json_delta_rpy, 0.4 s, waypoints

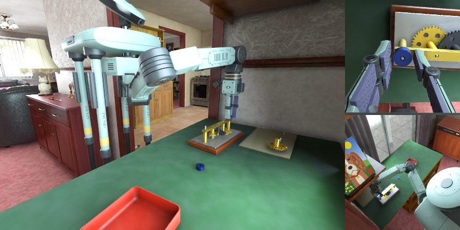R 615 209 898, 0 0 -100, 7 -100 0, 32. Base. Camera 931 -485 1083, -67 70 -25, 72 69 -1

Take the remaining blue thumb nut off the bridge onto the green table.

{"arm": {"position": {"x": 0.0, "y": 0.4, "z": 0.1}, "rotation": {"roll": -0.1, "pitch": 0.0, "yaw": -49.5}}, "base": {"forward": -0.1, "left": 0.0, "turn_left": 0.0}}
